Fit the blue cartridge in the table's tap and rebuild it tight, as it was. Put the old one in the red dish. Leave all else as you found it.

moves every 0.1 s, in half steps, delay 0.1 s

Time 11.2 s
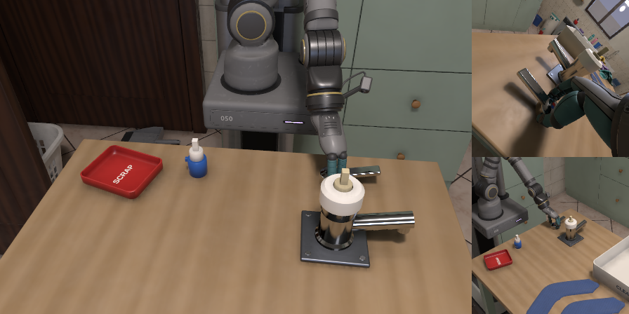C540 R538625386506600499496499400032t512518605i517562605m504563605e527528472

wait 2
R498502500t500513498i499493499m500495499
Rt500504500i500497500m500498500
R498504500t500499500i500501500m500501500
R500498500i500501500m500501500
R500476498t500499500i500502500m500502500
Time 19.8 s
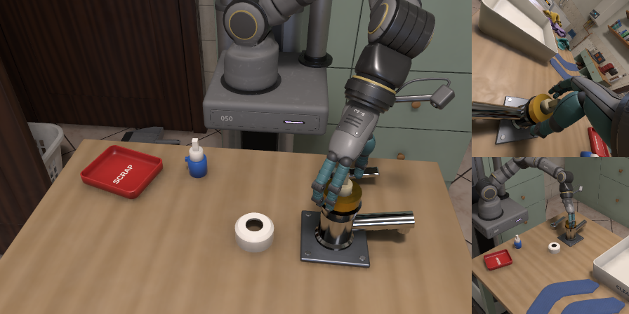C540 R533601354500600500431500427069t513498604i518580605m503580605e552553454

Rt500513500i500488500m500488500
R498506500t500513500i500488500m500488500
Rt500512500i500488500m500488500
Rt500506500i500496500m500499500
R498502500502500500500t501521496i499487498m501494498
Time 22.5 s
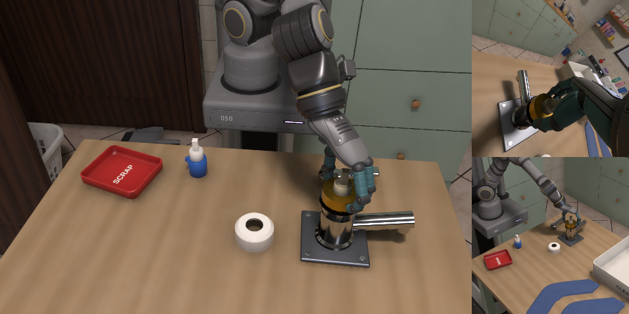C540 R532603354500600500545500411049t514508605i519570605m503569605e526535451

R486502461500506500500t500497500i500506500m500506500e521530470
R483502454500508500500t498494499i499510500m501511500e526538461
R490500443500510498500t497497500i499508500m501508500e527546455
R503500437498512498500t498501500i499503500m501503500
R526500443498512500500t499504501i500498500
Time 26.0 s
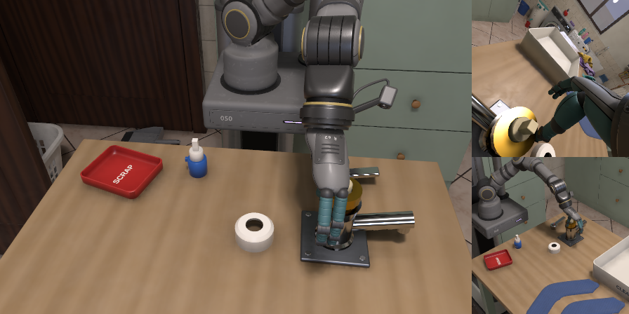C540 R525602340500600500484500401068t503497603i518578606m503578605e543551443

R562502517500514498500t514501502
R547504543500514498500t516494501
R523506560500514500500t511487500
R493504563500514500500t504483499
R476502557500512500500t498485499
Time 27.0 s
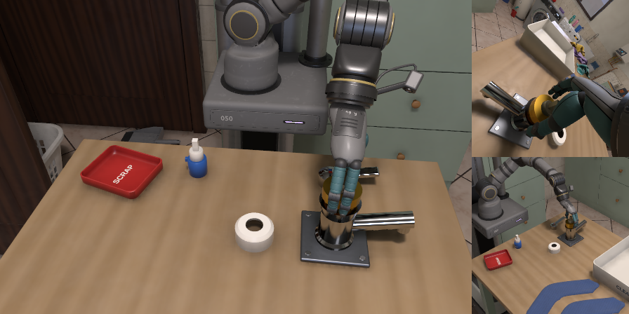C540 R532601354500600500469500405070t516495604i518578606m503578605e552550457

Rt499503500
hold
Rt500502500i500498500m500497500
R498502500t500507500i500493500m500492500
R498506500t500512500i500489500m500488500
Rt500512500i500489500m500489500
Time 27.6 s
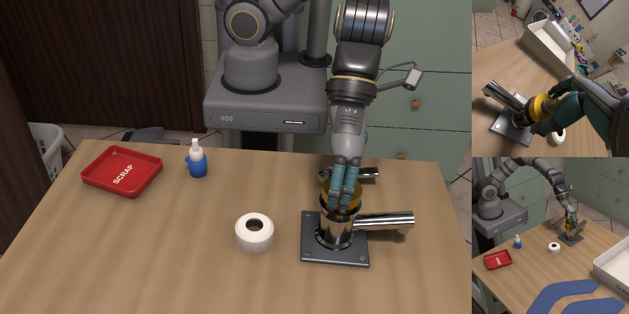C540 R532601354500600500469500405061t513502605i518576606m503575605e552550457

Rt500503500i500499500m500499500
Rt500508500i500496500m500499500
R500500500500496500500t501516498i500491499m500496499
R498500498500480500500t501519497i499488498m500494498
R498500498500460498500t501520496i499485498m500491498
R498500498502436498500t501520496m501490498
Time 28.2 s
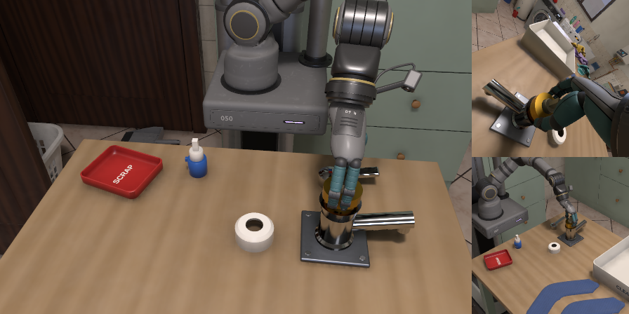C540 R532602354499600500474500403046t513511604i518569605m503569605e549547457

R498498500502416500500
R498498500500406500500m501492499
R498496500498400500500
R498496500498400498500
R498496498500400498500e452510443
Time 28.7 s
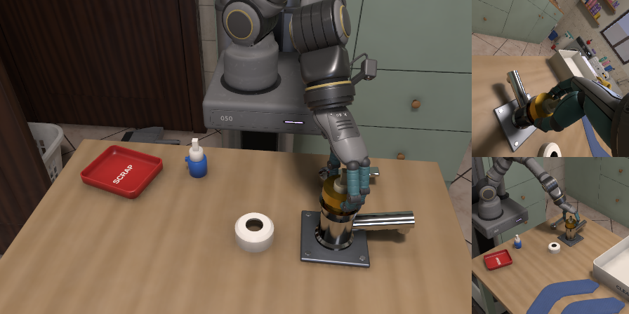C540 R532602354500600501529501404046t513510604i517569605m503568605e534537453

R498496498500400498500e479534434
R498496498500400500500e496554424
R498498500500400498500e495566420
R498498500500404498500e490570423
R498500500500432498500t502521496
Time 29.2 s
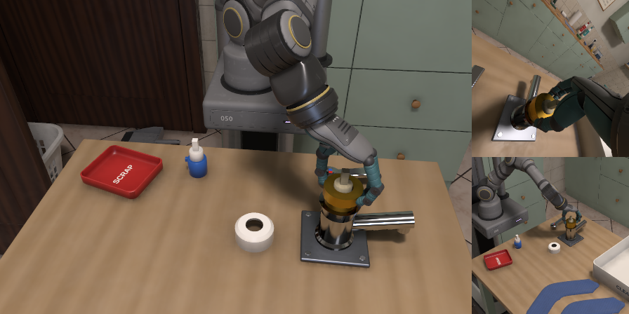C540 R532601354500600500589500455046t512510604i518569605m503568605e527546436

hold
R498500502500488500500
hold
hold
R498484500t502523496i500485498m500491498
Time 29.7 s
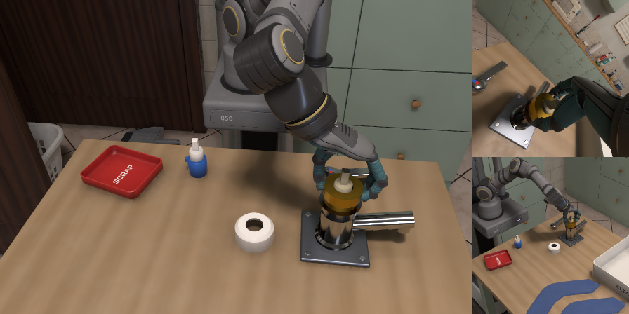C540 R532601354500600500597500477046t513510604i518569605m503568605e526550432

R500464500t502525495i500484497
R498440500
R498426502500502500500
R493424509500514500500
R484436522500526500500
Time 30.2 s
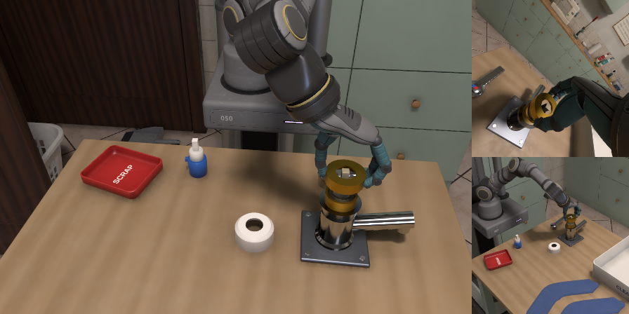C540 R532593354500600500597500476045t513510604i518568605m503568605e525549433

R469470550500534500500
R452506576500538500500
R442540593500538500500
R438564599500538500500
R440584595502538500500
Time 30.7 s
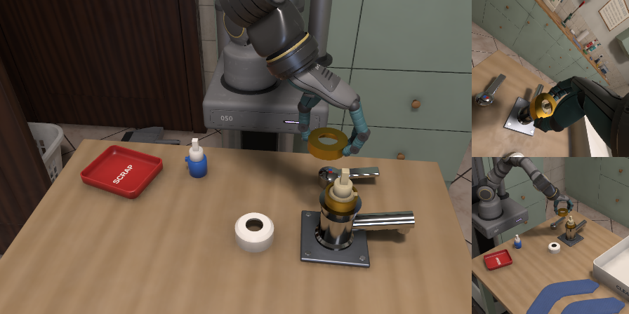C540 R526588365500600499589500455045t513510604i518568605m503568605e527537447

R445598588502538500500
R456612573502538500500
R466620556502538500500
R479614532502538500500
R490602515502536502500
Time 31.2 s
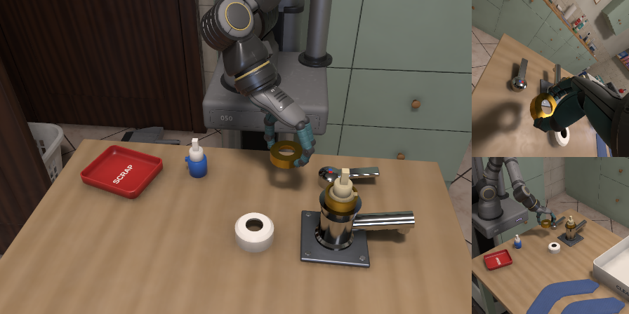C540 R515609382501600499573499432045t513510604i518568605m503568605e525529461

R494576505502526502500
R496552502
R498528500500506500500
hold
hold
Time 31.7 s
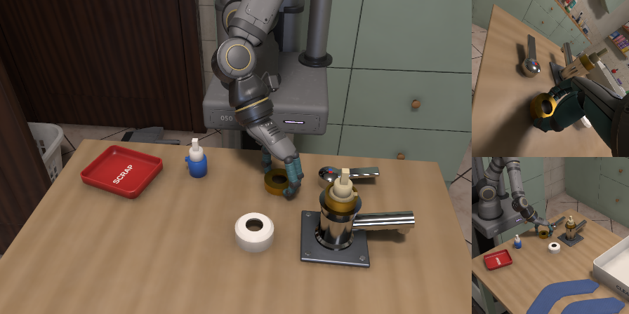C540 R514625384500600501560500420045t513510604i518568605m503568605e528532457

hold
Rt502520497i499488499m501493499
R500502500t501507500i500496500m500498500
Rt500499500i500501500m500501500
R500498500i500501500m500501500
R500478498500502500500t500499500i500502500m500502500
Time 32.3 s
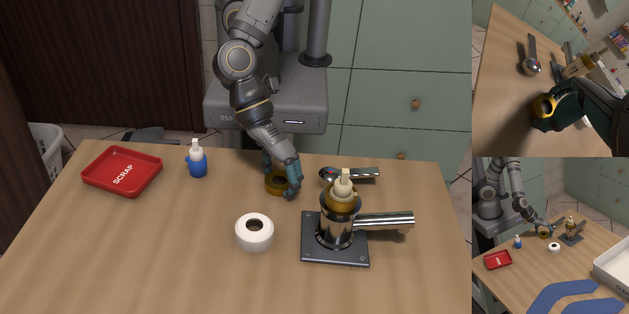C540 R514625384500600500560500420048t513508604i518570605m503569605e528532457

R498452498500506500500t500498500i500502500m500502500
R498418498500516500500t500494500i500505500m500506500e491478563
R498396500500528500500t500491500i500508500m500509500e510484577
R500382498500536500500t500494500e544502576
R503378494500540500500i499503500e569520561
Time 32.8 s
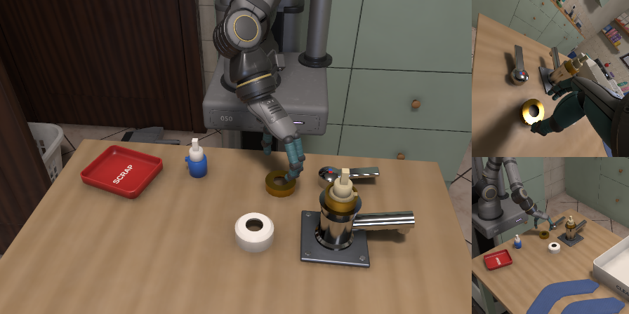C540 R514612384500600500551500414063t513501604i518577605m503576605e527529466

R515386474500542500500e574532534
R531400450500542500500e567538505
R544422425500542500500e557542474
R554444406500540500500e551548450
R561464397500540500500e547556435
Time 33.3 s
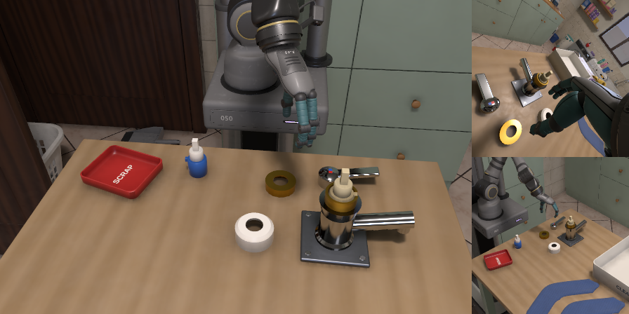C540 R519590375500600500522500403066t513500604i517578605m503579605e541535472

R561482397500540500500e544562427
R556498407500542498500
R544514425498542498500
R529528451498542498500
R513536474498538500500
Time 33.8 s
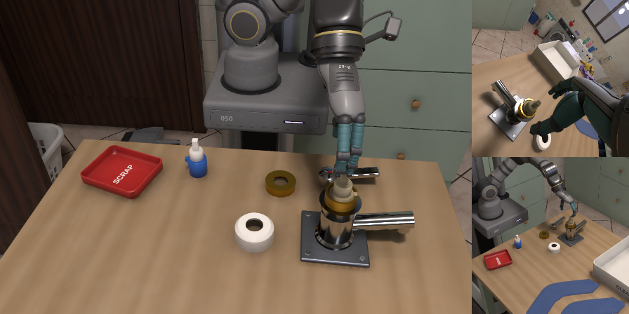C540 R531588356500600501492501400066t513500604i517578605m503579605e550548458

R503528492498528500500
hold
hold
hold
hold
R498516500t499503500i500497500m500497500
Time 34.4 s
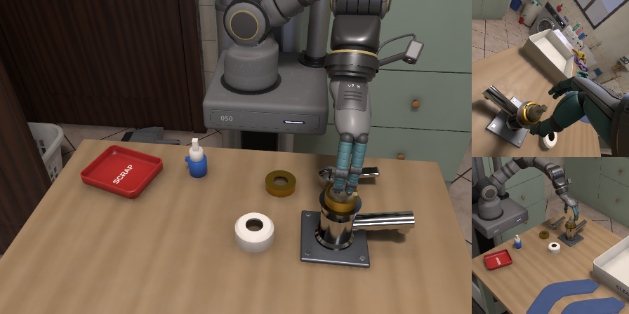C540 R532592354500600500477500403066t513500604i517578605m503579605e554555456

R498530500t499509500i500491500m500492500
R498538500t500513500i500488500m500488500
R498534500t500512500i500488500m500488500
R498524500t500511500i500488500m500488500
R496514500t500510500i500488500m500488500
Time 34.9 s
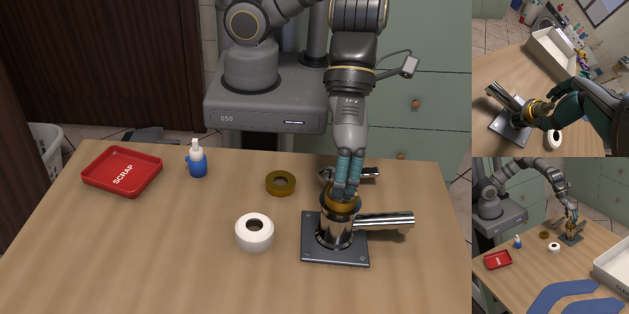C540 R532598354500600500477500403037t513514605i517563605m503564605e555556456

R498508500t500510500i500488500m500488500
Rt500510500i500489500m500488500
Rt500510500i500500499m500495500
R498502500t500504499i500494498m501499499
Rt501515495i499487496m501495497
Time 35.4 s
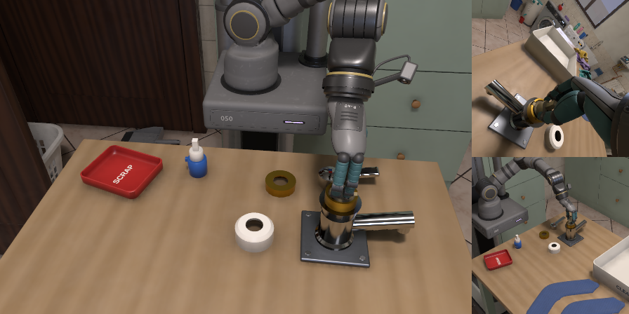C540 R532599354500600500477500403019t513523605i518556606m503554606e556556456

Rt503525489i499479492m501490495
R498496500t503528487i499478491m500490495
R498488500t503529487i499477490m500488495
R498478500i499477491
R498466500m501489496
R496456500500500498500i496480491
R496454502
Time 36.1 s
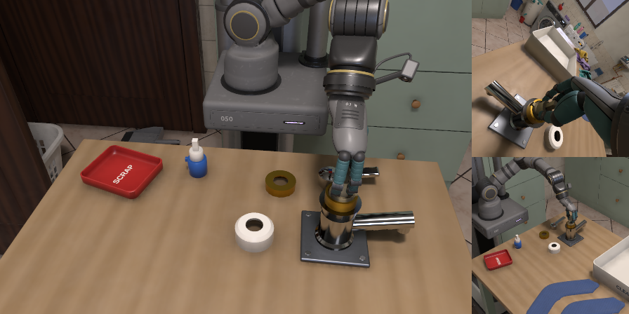C540 R533597354500600500477500403016t512524604i521552605m503553605e555555456

R496464502
R498472502
hold
Rt505529487i496480491m501488494
hold
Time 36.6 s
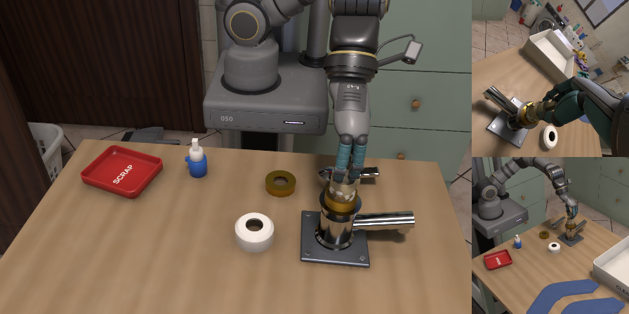C540 R532592354500600500477500403016t512524604i520552605m503553606e554554456

R498490502
R496474502t506527488i492485493
R492458503500504500500
R473454511500512500500t506526489e498500498
R450470522502518500500t506525490
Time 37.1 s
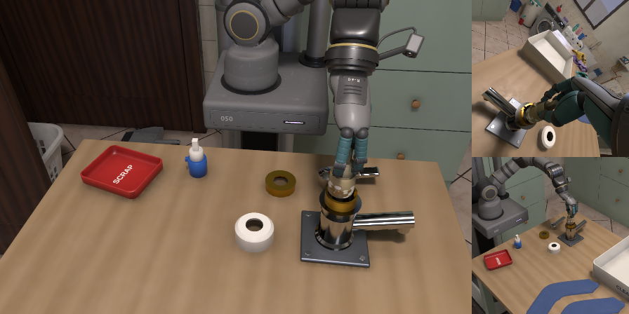C540 R532587354500600500476500403014t512525604i521549605m502554606e553553456

R419488535502524500500
R396506545502526500500
R383518551500526500500t506525490
R379522553500526500500t506522491i496485493e499492508
R377524554500526500500t506525490i496484493e496494500
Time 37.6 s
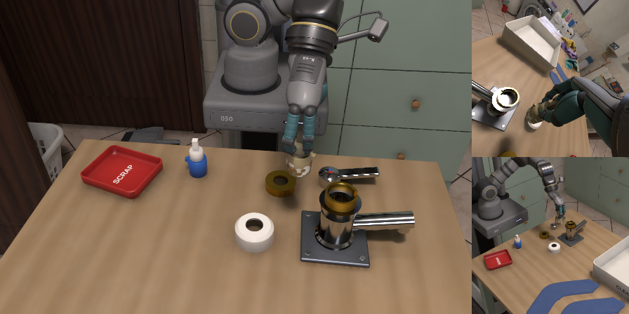C540 R516586361500600500461500408014t513525604i521550605m502554606e553551458

R379524553500526502500e493494493
R379528551502526502500t502525490e489492487
R379528551502526502500m502489495e484492482
R379530551500526500500e480490478
R381530551500526500500e475490475
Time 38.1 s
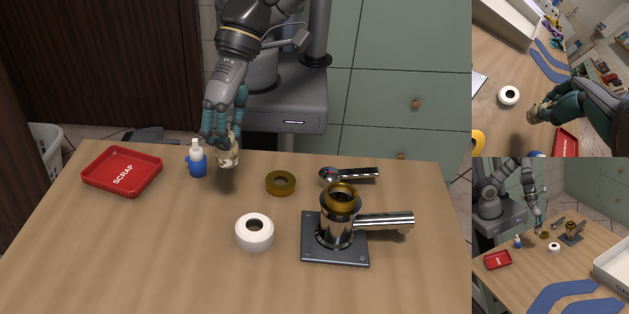C540 R490592372500600500444500417014t517525604i519550605m502552605e551550456

R381532551500526500500e468488469
R381534551500526502500t499525489e464488466
R381536551500526500500e458486462
R383536551500526502500e453486459
R387538551502526500500e449488457
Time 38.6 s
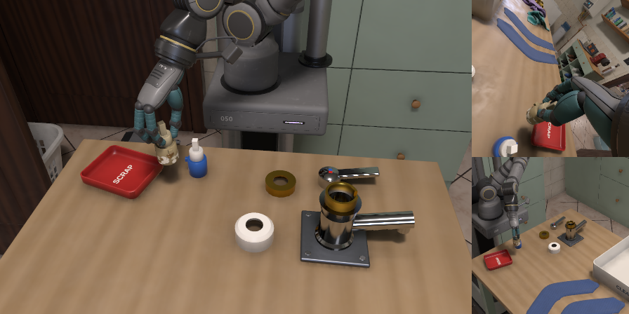C540 R465599383500600500429500429014t516524604i519549605m503553605e544547450

R396538545500526502500e449494457
R418536537500526500500t500525490i498485494
R439530527500524500500
R466520516500518500500
R483510506t498519494i498490496m501490496
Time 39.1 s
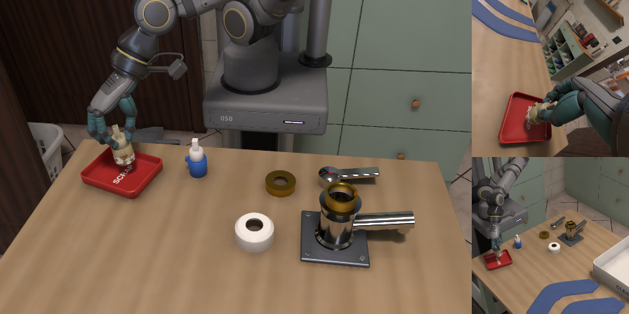C540 R445607393501600500417501444014t516524604i519549605m503553605e534546441

Rt498518494m501491496
hold
Ri498491497
R500500500
R500508500t501517494i499493497
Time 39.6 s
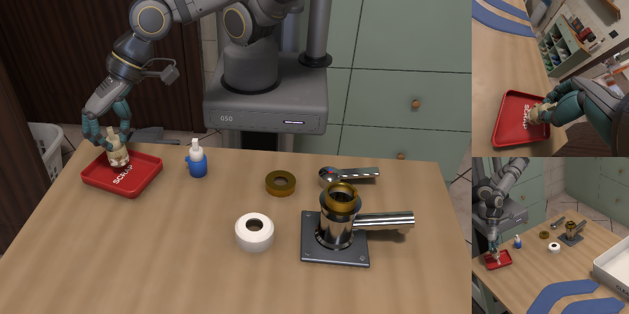C540 R442608393500600500415500447015t513523604i518549605m503554605e534546440

R498518500t501516495m501491496
R498526500i500494498
R498528500m500491497
R498524500t501515496i499495499
R498518500
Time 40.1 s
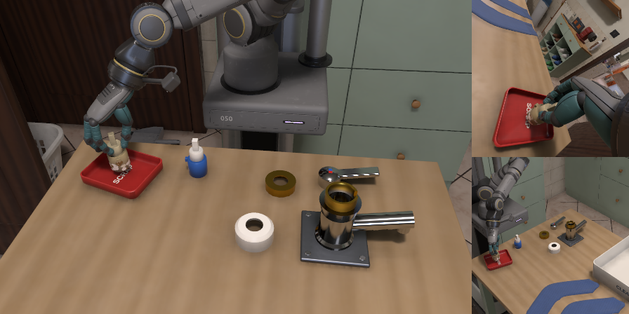C540 R442612393500600500415500447016t513523604i518549605m504554605e533546440

R498512500
hold
hold
hold
R500502498t500507498i500497499m500496498
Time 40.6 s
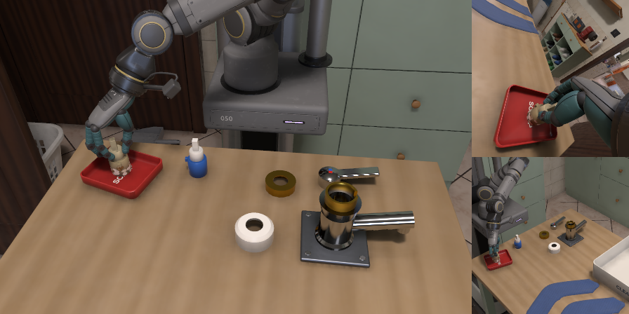C540 R442614394500600500415500447016t513523604i517549605m504554606e532546439

Rt500501500i500501500m500500501
Rt500499500m500501500
R500498500t500499500i500502500m500502500
R500474500500506500500t500498500i500503500m500502499
R504448500500516500500t500497500i500503500m500503500
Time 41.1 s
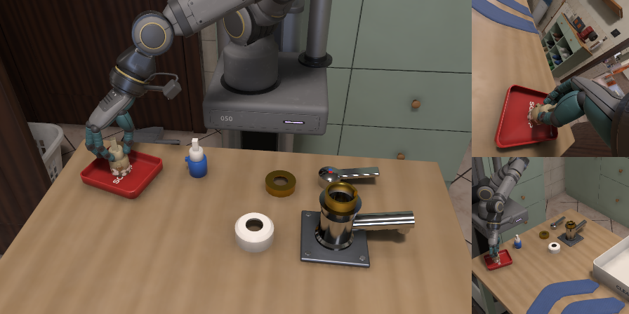C540 R442614393500600500415500447019t513521605i517551605m503556606e532546439

R526428501500534500500t500492500i500511500m500508500e560556494
R555428502502552500500t500488500i500516500m500512500
R593446502502564502500t500484500i500519500m500515499
R617472503502568502500t500483500i501518500m500517499e592586530
R629496504500570500500t500485500i501516500m500515500e577562546
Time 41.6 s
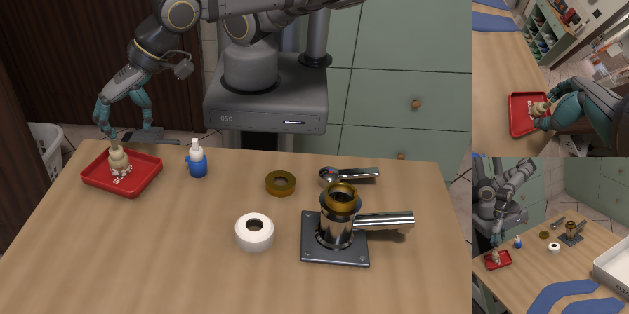C540 R453602394500600500403500476051t512507605i517570606m503570605e544558439

R625514507500570500500t500491500m500510500e558534550
R603522505500570500500e534516535
R577524504502566500500e514504517
R544518501502546500500e500500502
Re498498498
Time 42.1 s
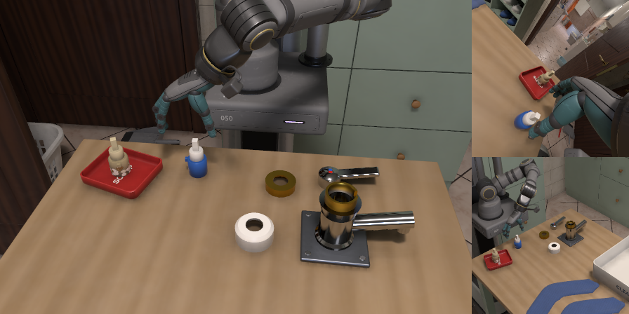C540 R476605395500600500403500525075t512495605i518583606m503583605e556566447

hold
hold
hold
R498518500t500501500i500498500m500497500e498492504
R498536500t500507500i500492500m500492500e497486506
R500546500t500511500i500489500m500488500e495478509
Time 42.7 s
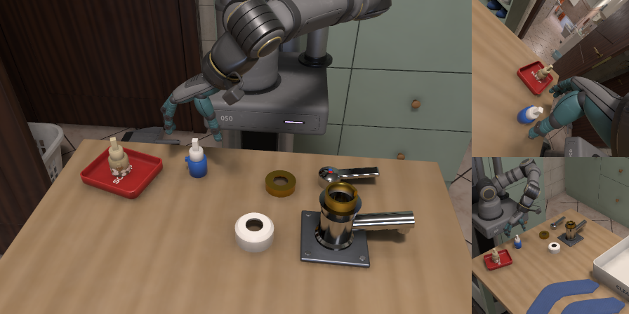C540 R477606395500600500405500531075t512495605i518583606m503582605e556566447

R500544500i500489500m500488500e495478509
R500536500t500509500i500489500m500488500e496486504
R498530500t500509500i500489500m500488500
R498520498t500509500i500489500m500488500
Rt500508500i500487500m500488500
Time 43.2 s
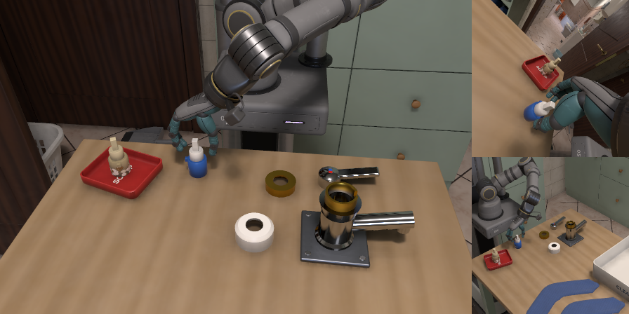C540 R477615395500600501405500531043t513509605i518566606m503564605e555563448

R500504500t500510500i500488500
Rt500511500i500493500m500494500
Rt500507499i500497499m500499499
R498496498t501506498i500494498m500498499
R500478498500490500500t501512496i499488496m500495498
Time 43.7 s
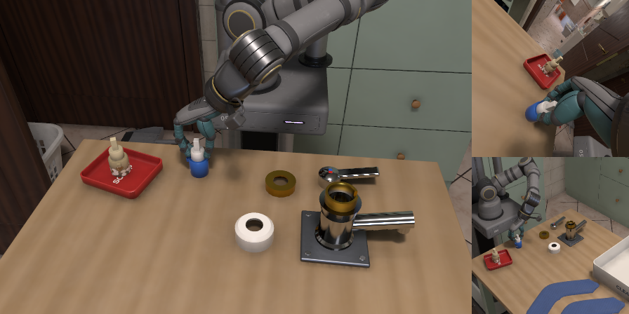C540 R478616395500600501405500531020t512520605i518553606m503553606e555563448

R504458496500476500500t502516495i499486495m500493498
R515444488500452498500i499488496
R526442479500434498500t502518495i499487496m501494498
R537446470500422500500t501515496i499489496m501495498
R543454467500418500500t501517496i499487496
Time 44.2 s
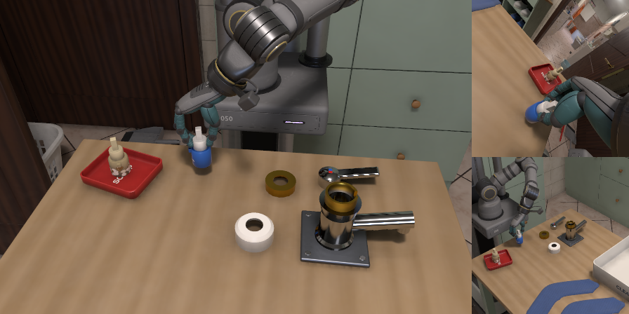C540 R480608393500600500400500508018t513521604i518552606m503551605e555557454

R546460463498418500500t502519495i499486495m500494498
R548464463500418500500t502521493i499485494m500493497
R550466460500418500500
R552468460500416500500e445436548
R552470458500416498500e432436542
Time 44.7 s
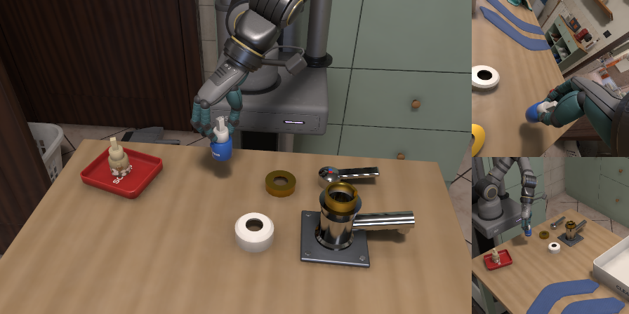C540 R490599385500600501414500450018t512521604i517551606m503551605e550544468

R554472458500416498500e419436533
R554474458500418498500
R554474458498418500500
R554476458498418498500
R554480458500418500500
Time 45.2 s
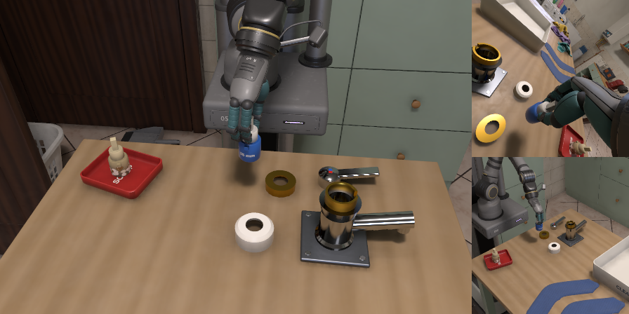C540 R502593377500600501459500409017t512521604i517551605m503551605e533530475

R552482458500422498500e389472474
R550480460500426498500e426488466
R550478460498426498500e473502455
R552480460498422498500
R556486458500418498500
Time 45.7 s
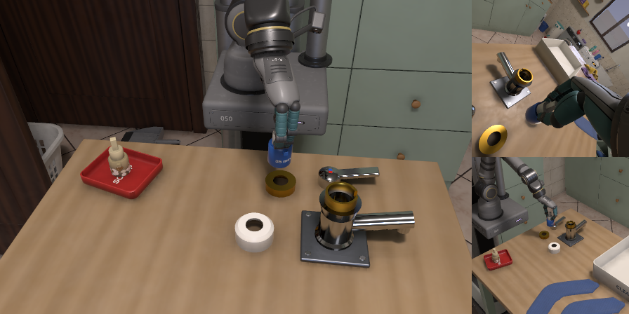C540 R514589367500600500520500402017t512521604i517551605m503551605e515526467

R558490456500416498500
R557494454500416498500
R557498454500416498500e535556400
R552506458500416498500e537570395
R546516465500416498500e531582396
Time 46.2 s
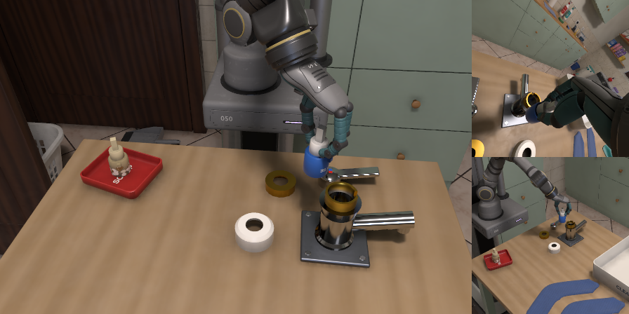C540 R526586359500600500569500427017t512521604i517551605m503551605e521532452

R532518476500434498500e517570420
R517514488500460498500
Rt501521494
hold
hold
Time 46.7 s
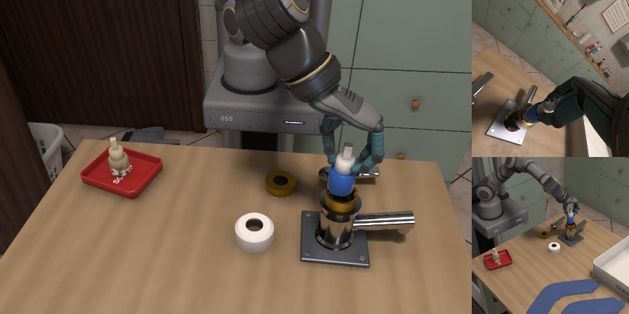C540 R532589354500600500593500462017t512521604i517551605m503551605e525544437

R502500502500500500500
R506502501500498500500
R506506501
R504508502
R500514502
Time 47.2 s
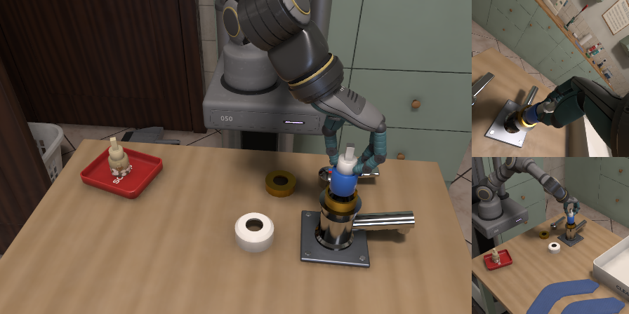C540 R533590354500600500593500463018t512520604i517551605m503550605e525544437

R498518500
R498524500e514512497
R498528500e515514494
R498530500
R498530500500500502500
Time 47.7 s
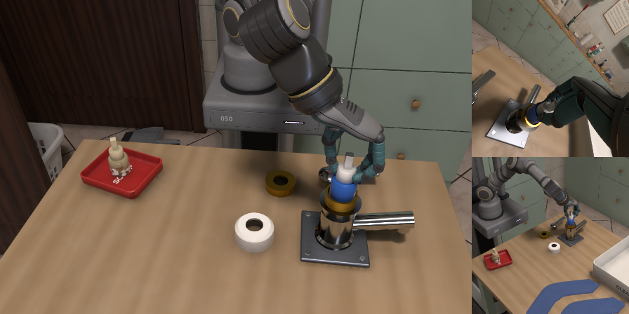C540 R534594354501600500593500463018t512520604i517551605m503550605e527546437

R498528500
R500522500
R498516500
R498512500
R498508500
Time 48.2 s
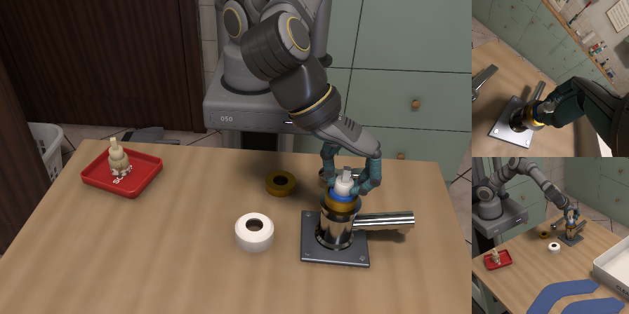C540 R533600354500600500593500463018t512520604i517551605m503550605e528547436

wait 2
R500502500t501511498i500493498m500497499
R500500500t501500500i500500501m500500501
Rt500499500i500501500m500501500
R498496500t500499500i500502500m500502500
R498476500t500499499i500502499m500502499
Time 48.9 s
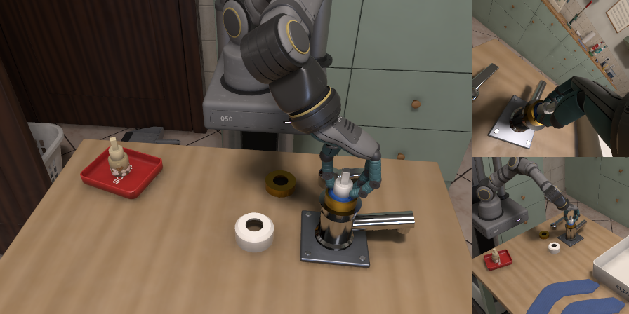C540 R534600354500600500593500463021t511518605i517552606m503551605e529547436

R498452500t500498500i500503500m500503500
R496432504t501493500i500510500m500510500
R491428511t501489500i500515500m500515500
R476446535t501486500i501518500m500519500
R460470559t501484500i501518500m500519500
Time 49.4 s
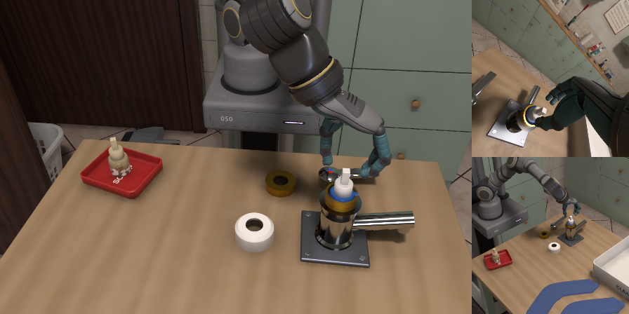C540 R533590355499600500593501463042t512510605i517565606m503564605e527545437

R445500582500502498500t500483499i501518500m500518500
R436522597t500487498i500515498m500516500
R433540602i500509498
R436550599t500497499
R445554584
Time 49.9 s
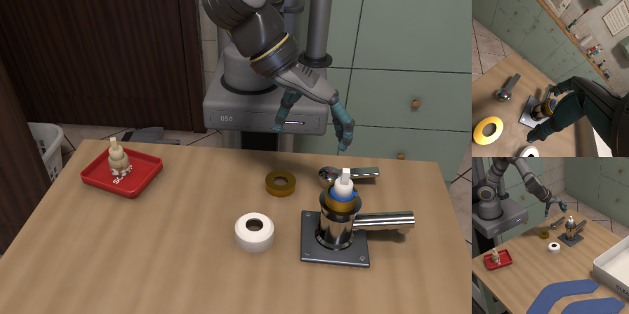C540 R521591373501600499593499462081t512490603i517586605m503588605e526535450

R457556567502502502500
R472560541
R484568520
R494584505
R498594500
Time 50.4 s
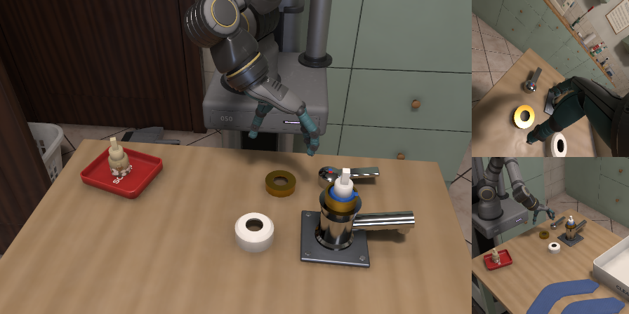C540 R514605384500600500592500461081t512489603i517585605m503589605e523531457

R498588500
R498572500500502500500
R498544500
hold
hold
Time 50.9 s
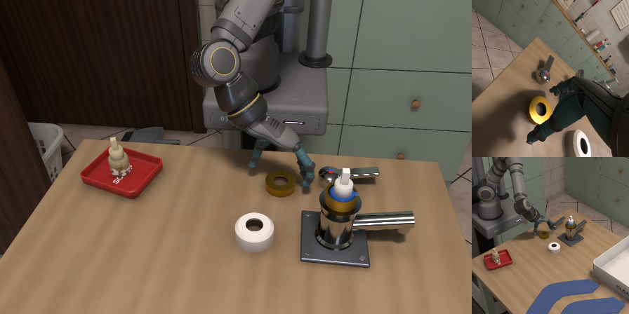C540 R514620384500600500592500461081t512489603i517585605m503589605e526536449

hold
hold
R500514498t500511502i500496500m501494500
R502526498t500516502i500491500m501489500
R502530498t500515501i500491500m500488500
R500522500t500511500m500488500
